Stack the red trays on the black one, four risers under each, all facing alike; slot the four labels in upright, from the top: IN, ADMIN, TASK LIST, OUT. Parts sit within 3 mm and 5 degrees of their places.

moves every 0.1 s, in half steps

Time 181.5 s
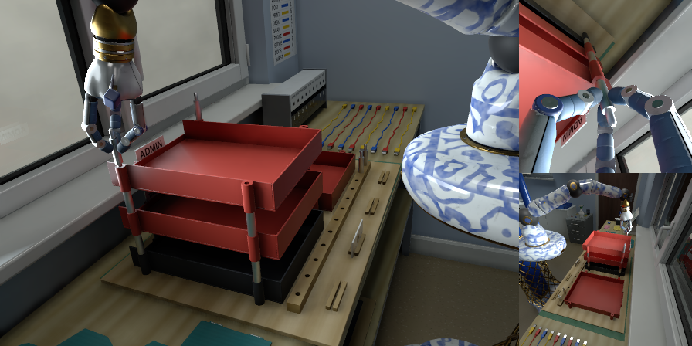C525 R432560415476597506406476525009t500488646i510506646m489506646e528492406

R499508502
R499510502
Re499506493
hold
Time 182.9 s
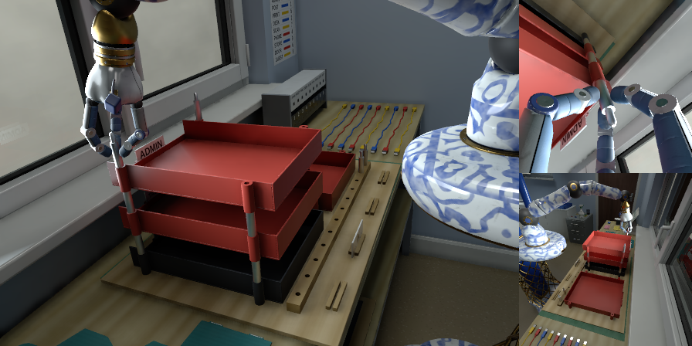C525 R432562416476597506406476525015t500484646i513508646m487508645e528493405

R500488500t500497501i503502501m497501501
R500466500
R505440503m498501501
R516418509i502501500m498501501
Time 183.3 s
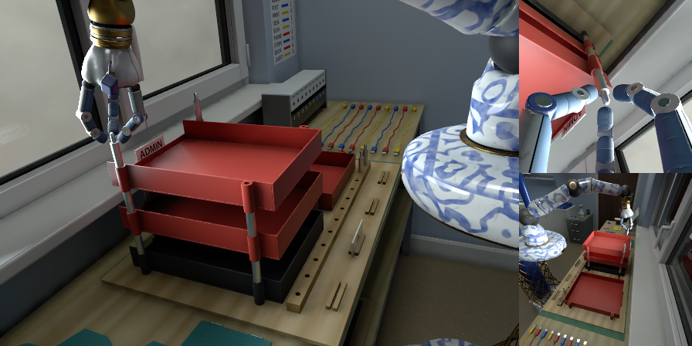C525 R432555416476597506406475525020t500482646i516509647m485508646e528491406

R535424524499500497500t500499500
R564466545499502497500m499501500
R584502559499504497500
R595512563498504496500
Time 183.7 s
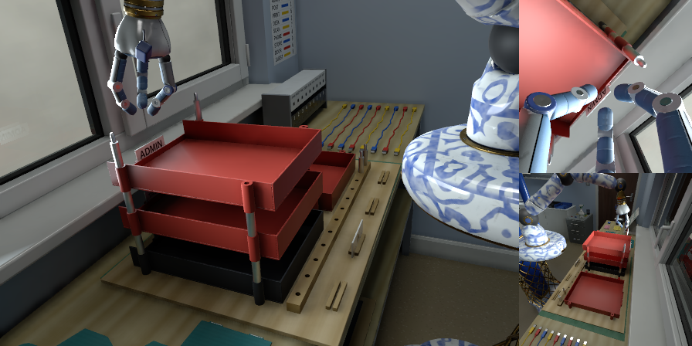C525 R447547426477597506406477526022t500481646i517510647m483509646e539476406

R594514565498504495500
R593516567500504496500
R593518564500504496500e549456514
R593522564498504495500e544462516
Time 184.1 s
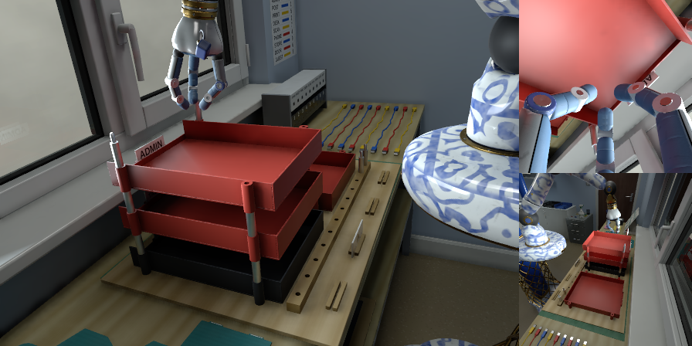C525 R467550439480598505407479529023t500481646i517510647m483509646e551463410

R591528563498504495500
R587532561498504495500
R586538560498504495500
R584544559500504496500
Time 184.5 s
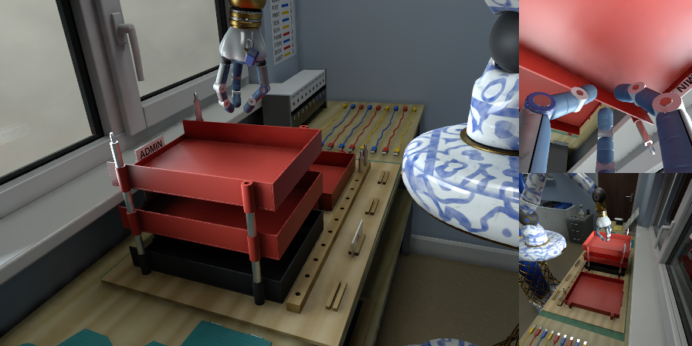C525 R486558452482598505407482532023t500481646i517510647m483509646e560457415

R584548559500504496500
R585548557498504495500
R585548557498504495500
R584550559500504496500
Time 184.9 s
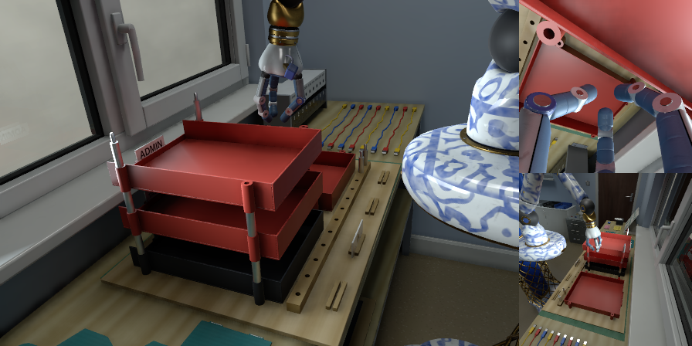C525 R502567463485599504407484534023t500481646i517510647m483509646e563455422

R582550558500504496500
R583548556
R583548556500502496500
R585550557498504495500e492512543
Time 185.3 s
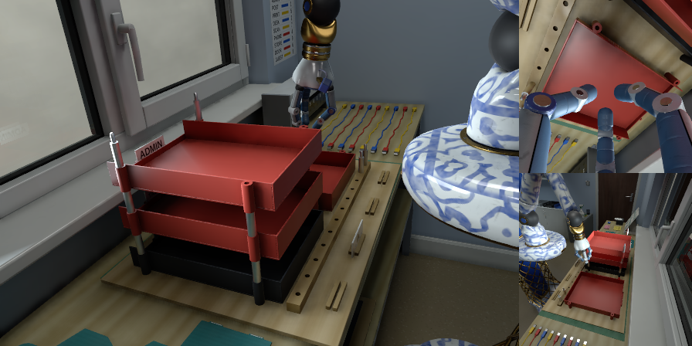C525 R521578476487599504408486536023t500481646i517510647m483509646e564455431

R582550558e490516550
R584548559499504497500e497516558
R585548557500504496500e502518565
R585550557500504496500e506522570
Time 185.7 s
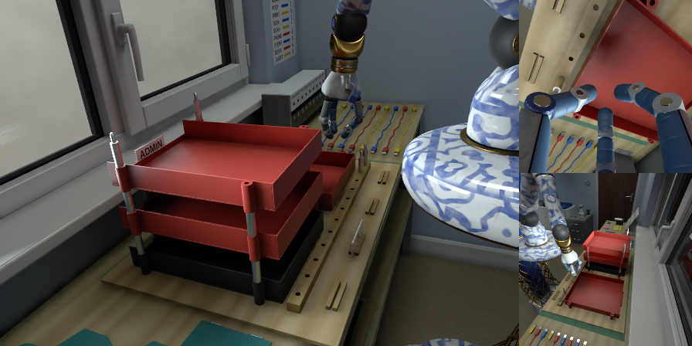C525 R541590489490599503409489539023t500481646i517510647m483509646e563459444

R583550556500504496500
R580548554
R565546544499502497500
R540546527
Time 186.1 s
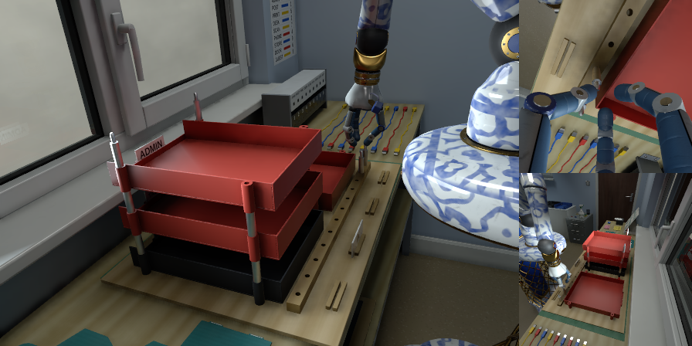C525 R555599499491600503409491541023t500481646i517510647m483509646e566465459

R516536512
R503516502
hold
R500500500
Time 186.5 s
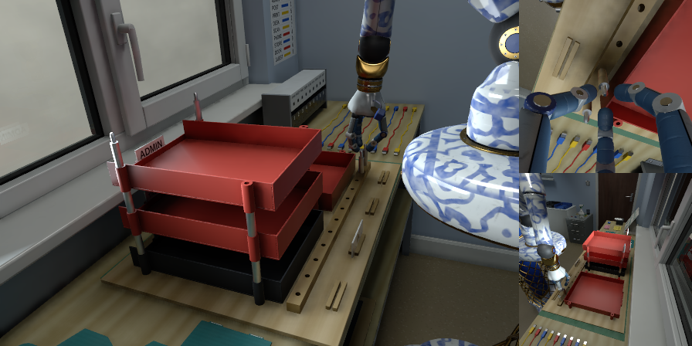C525 R557604501492600503409491541023t500481646i517510647m483509646e567468464

hold
R500510500
R498530499
R498544499
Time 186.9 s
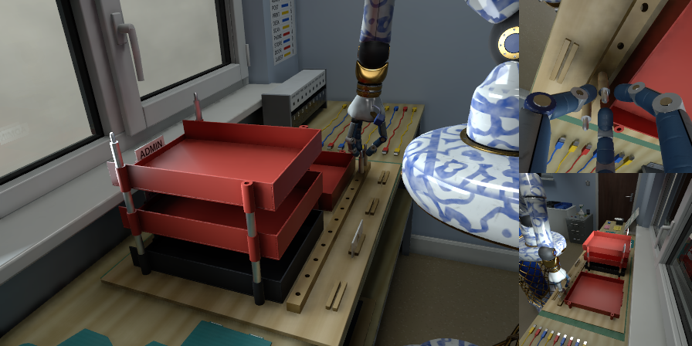C525 R557609501492600503409491541023t500481646i517510647m483509646e567470467

R500546500
R500534500
R500516500
hold
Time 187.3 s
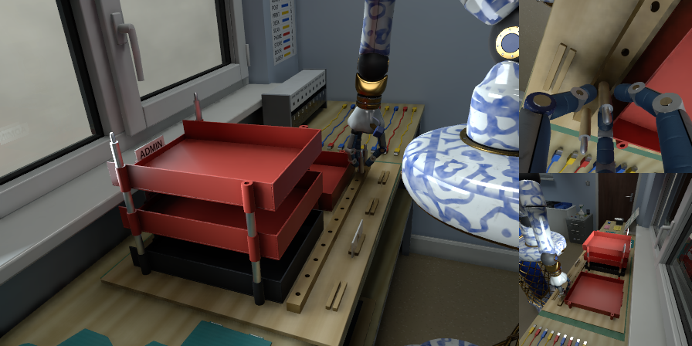C525 R557615500492600503409491541023t500481646i517510647m483509646e568475473

hold
Rt500505500i496498500m504498500
hold
Rt500505500i496498500
Rt500505500i496497500m504498500
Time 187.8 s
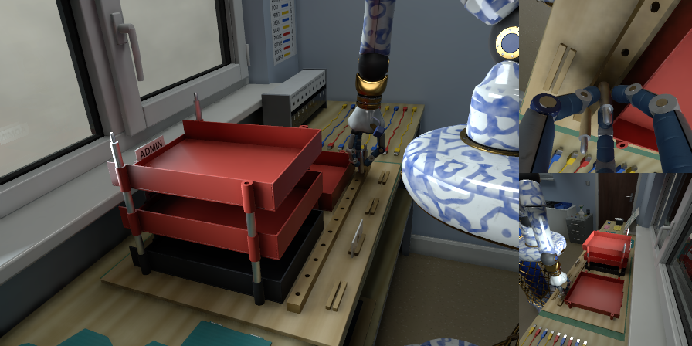C525 R557615500492600503409491541015t500485646i514508647m487508646e568475473

Rt500505500i496497500m504498500
Rt500501500i495497500m504498500
Rt500504497i493496496m506496496
Rt500510494i486493491m513492492
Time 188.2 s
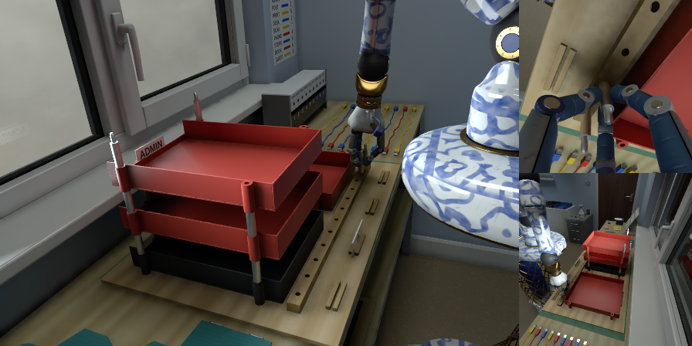C525 R557614500492600503409491541011t500487647i512506648m488507647e568475473

Rt500516491i481490486m518490487
Rt500515492i482490488
R500488500
R500468500i483491489
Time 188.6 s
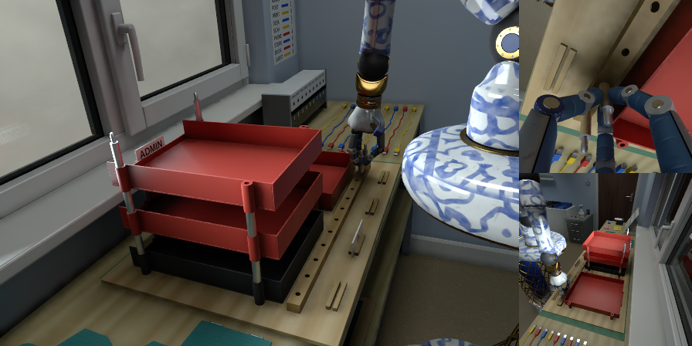C525 R557614501492600503409491541008t500489646i511506646m489506646e568474472

R497444494
R491426479
R482426455
R471440429
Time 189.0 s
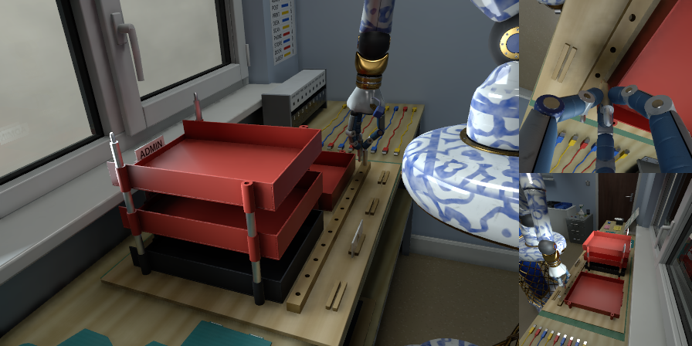C525 R556601497492600503409491541008t500489646i511506646m489506646e567464459

R464454413
R463458408e492466408
R463460408498500499500e498470409
R463460408e514472414
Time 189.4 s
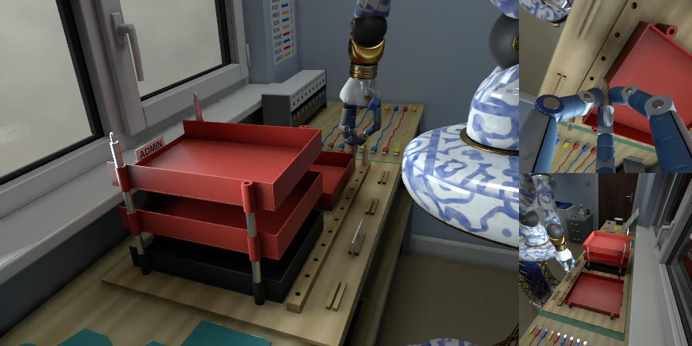C525 R548590476492600504409491541008t500489646i511506646m489506646e567455439

R463460408e527474419
R461458407498500499500
R461458407
R463458408
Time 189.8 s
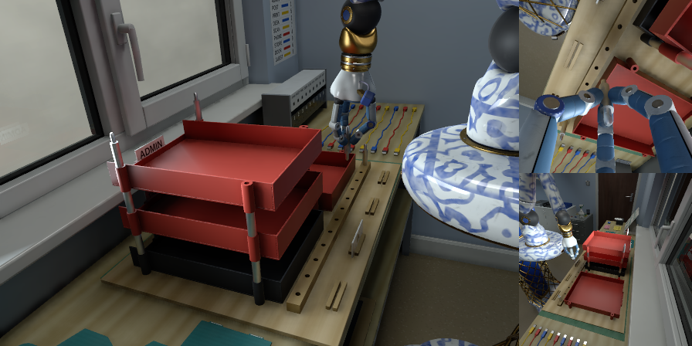C525 R540581457493600503409492541008t500489646i511506646m489506646e575450422

R463458408
R461458407
R461456407
R464456406
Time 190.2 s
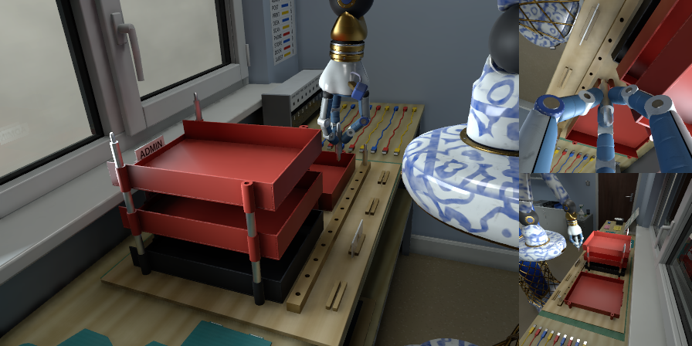C525 R532572437493600504409492541008t500489646i511506646m489506646e586447417

R463458408498502499500
R463458408t500513493i482492489
R460458408
R455460413
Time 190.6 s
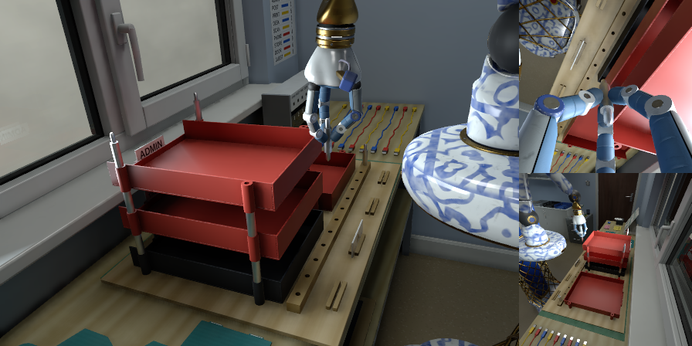C525 R524564419494600504409493542008t500489646i511506646m489506646e589447415

R443462417
R433466423
R424468432
R415472443
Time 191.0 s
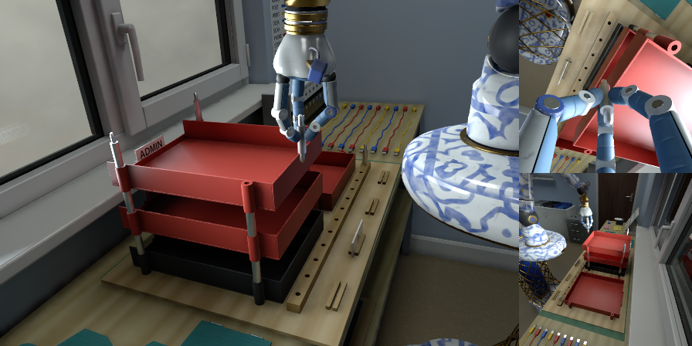C525 R510555400494600504409493542008t500489646i511506646m489506646e582449407

R411476450498500499500e441528446
R413482455e439534449
R428496464e448532462
R456518480
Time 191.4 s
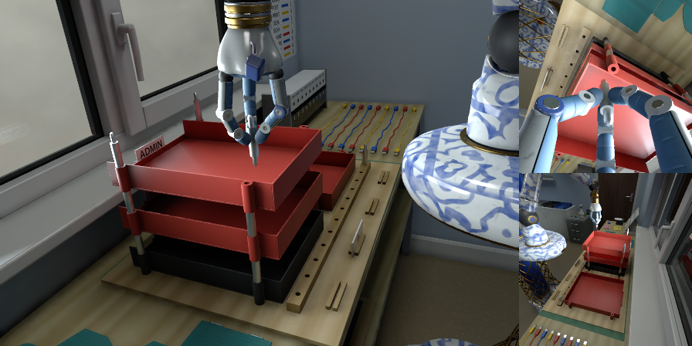C525 R492552390495600504409494542008t500489646i511506646m489506646e569456396

R482526492
R496516500
R500504500
hold
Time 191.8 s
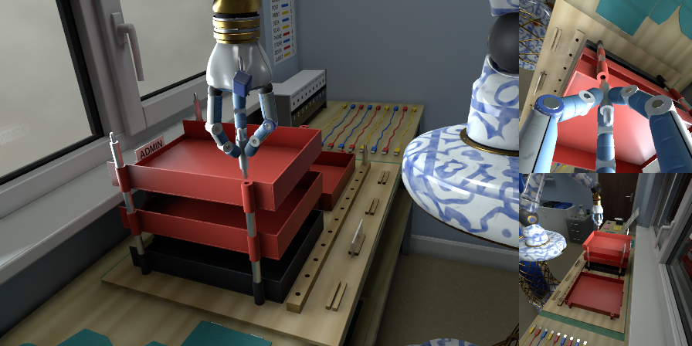C525 R489555389495600503409494542008t500489646i511506646m489506646e566458394

hold
R502502501499498502500
R502504501
R502508501497500501500
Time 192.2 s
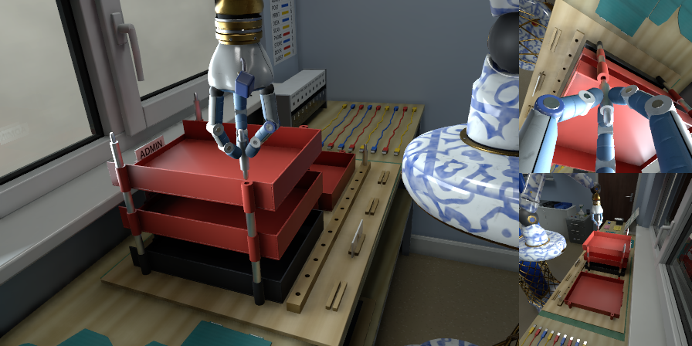C525 R489556389494600503409494541008t500489646i511506646m489506646e566457395

R500510500m517490489
R500508500
R502508501
R502510501
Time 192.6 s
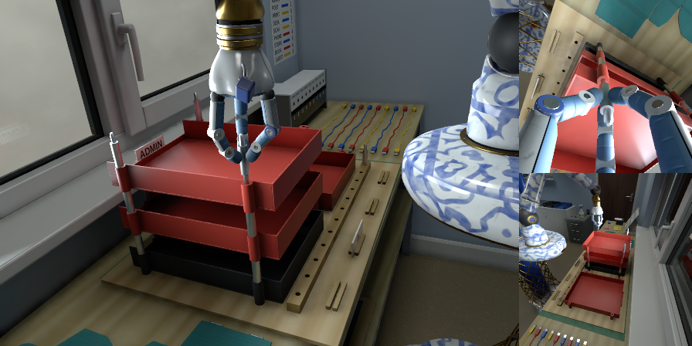C525 R489558389494600502409494541008t500489646i511506646m489506646e565458395

R500510500
R500508500
R500508500
R500510500
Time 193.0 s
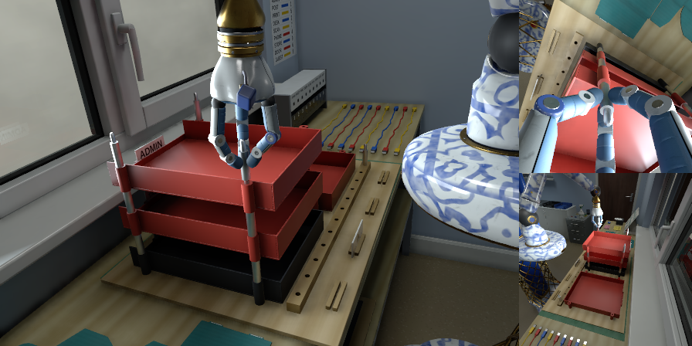C525 R489560389494600502409494541008t500489646i511506646m489506646e565458394

R500510500
R500506500
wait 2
Rt500511494i485493491m514492492
Rt500504498i494497497m505497497
Rt500499500i501500500m499500500
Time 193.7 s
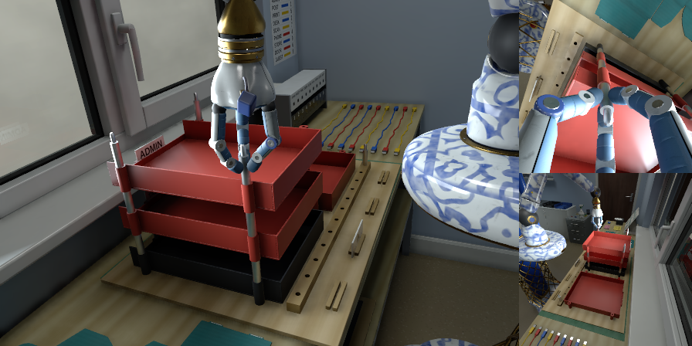C525 R489561389494600502409494541009t500488646i511506646m489506646e564459394

R502500501t500499500i501501500m499500500
Rt500498500i501501500m499501500
R500500500t500498500i501501500m499501500
Rt500497500i502501500m498501500
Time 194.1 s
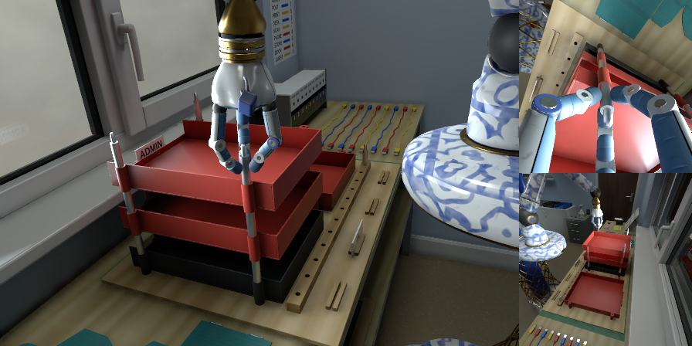C525 R490562389494600502409494541014t500486646i513507647m487507646e564459394

Rt500498500
hold
Rt500499500i501501500
R500496500t500497500i502501500m498501500
R500478500
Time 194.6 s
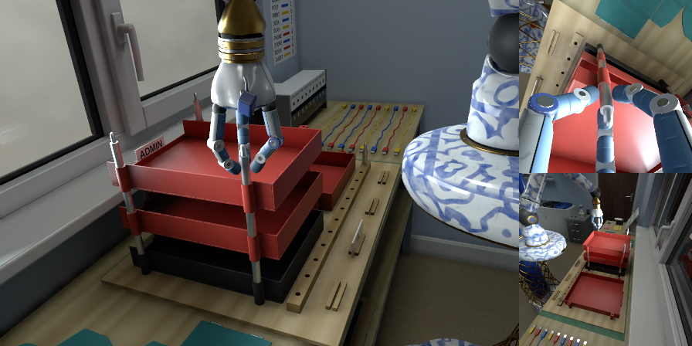C525 R490561389494600502409494541018t500483646i515508647m485508646e564459394

R502456501i502501500m498501500
R505430507
R511418518
R527444545m500501500
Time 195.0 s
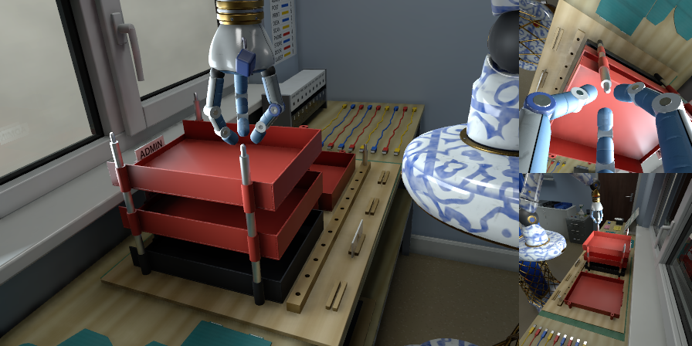C525 R490548391494600501409494541022t500481646i517509647m483509646e570455398

R545486576
R554508592
R555514593
R556516592
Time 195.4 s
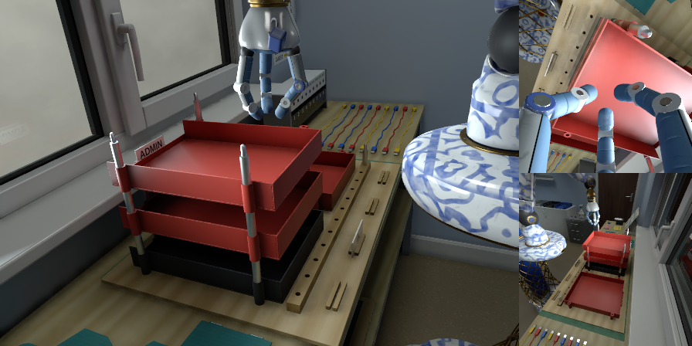C525 R501547409493600501409493541022t500481646i517509647m483510646e579449408

R554518591502500501500
R555520593
R554524592
R551530589
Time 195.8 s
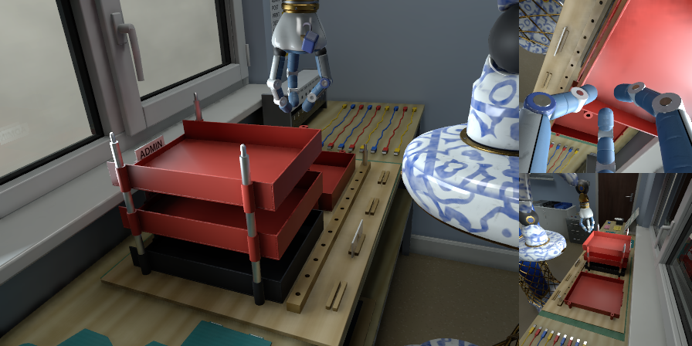C525 R513552429492600501409492541022t500481646i517509647m483510646e586447416

R552536587
R553540585
R551544584
R550548583503502499500
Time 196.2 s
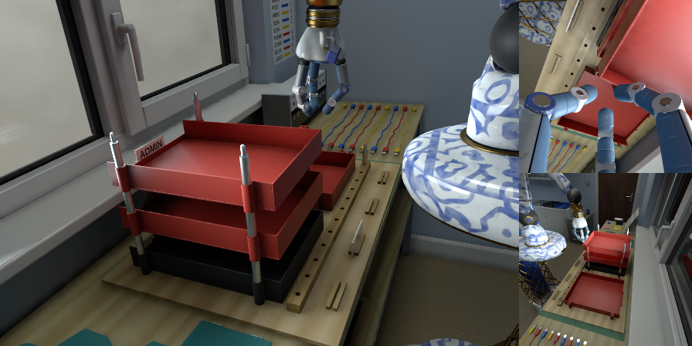C525 R523559445492600501409493541022t500481646i517509647m483510646e587447420

R548550582e461508503
R550550583e450512506
R549550585
R550548583
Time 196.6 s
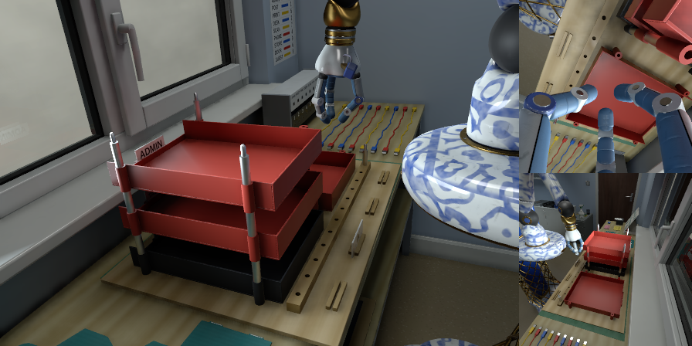C525 R535571465492600502410492542022t500481646i517509647m483510646e577449423

R550548583
R550550583503498499500
R550550583
R550548583
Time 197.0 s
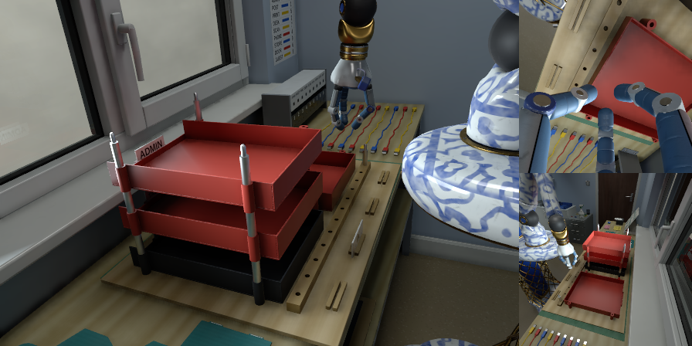C525 R545582483493600502409492542022t500481646i517509647m483510646e567455435

R550548583
R550548581
R550548581
R548548578e499542580
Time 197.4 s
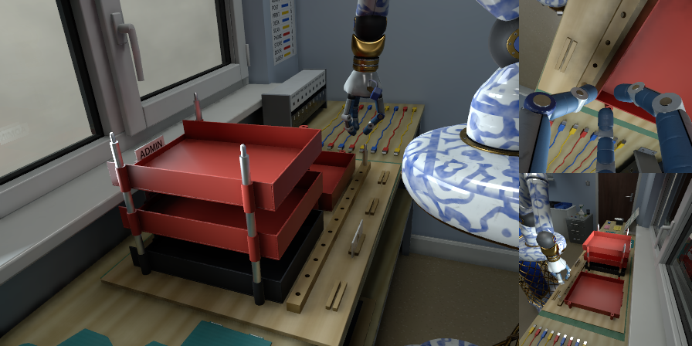C525 R556593501492600502409492541022t500481646i517509647m483510646e564463454

R544548573e500544573
R530546549e504538558
R516542525e504530541
R505524507e503516520
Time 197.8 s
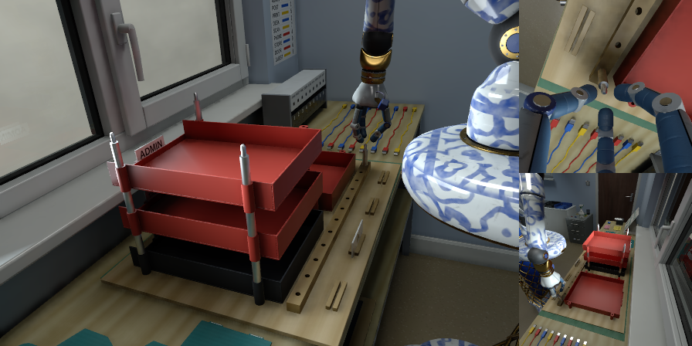C525 R563603512492600502409492542022t500481646i517509647m483510646e565472467

Re502504505
hold
hold
R498522499502500501500
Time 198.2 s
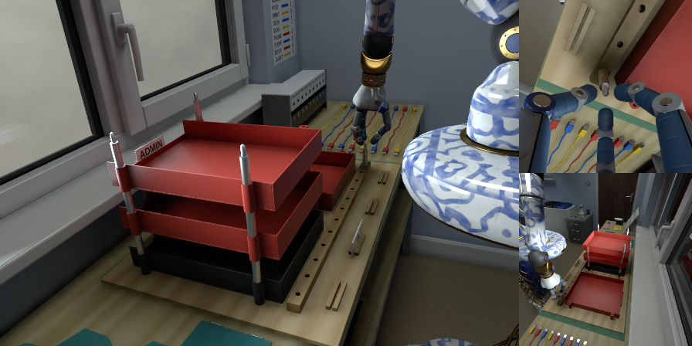C525 R563604512492600502409492542022t500481646i517509647m483510646e565472468

R497544501
R499548502
R500542500
R499524497
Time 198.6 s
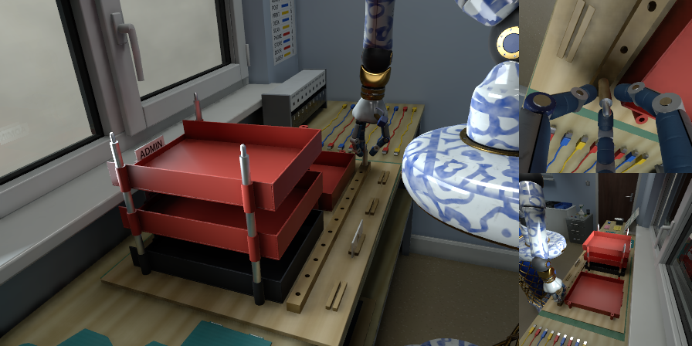C525 R562613512492600503409491542022t500481646i517509647m483510646e565478474

R500508500
hold
Rt500502500i498499500m502499500
R500498500t500504500i496498500m504498500
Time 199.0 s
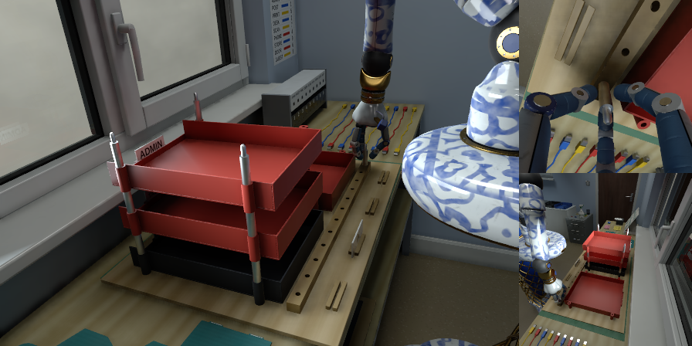C525 R562615512492600503409491542021t500482646i516509647m484510646e566478475

Ri496498500
Rt500504500i496498500m504497500
Rt500504500i496497500m504497500
Rt500504500i496497500m504497500
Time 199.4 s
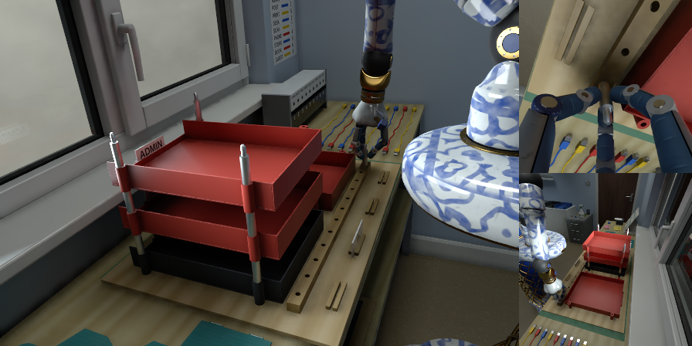C525 R562615512492600503409491542012t500486647i512507647m488507647e566478475

Rt500499500i499499499m501499499
Rt500505497i492496495m508496495
Rt500511494i485492490m514492491
Rt500515492i481490488m518490488
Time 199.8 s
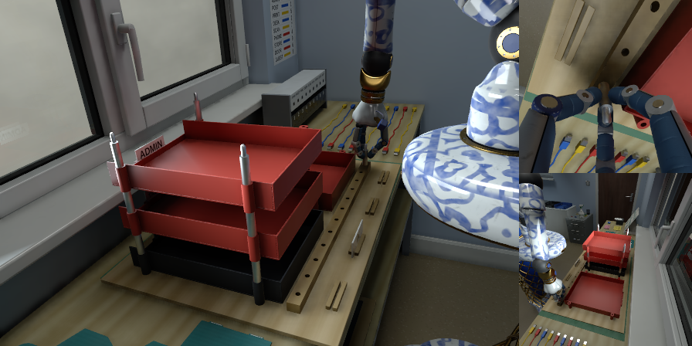C525 R562615512492600503409491542009t500487646i511506646m489506646e566478475

R500496500i482490489m517490489
R500474500i483490489
R498450496
R488426484
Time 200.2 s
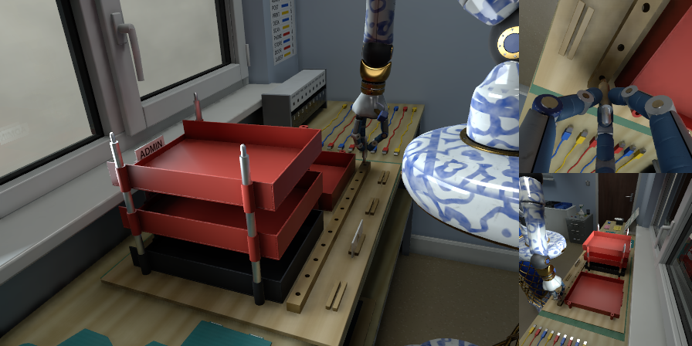C525 R562607511492600503410491542008t500488646i510506646m489506646e566475471

R477414468e485446420
R462420446
R450432430
R444436425
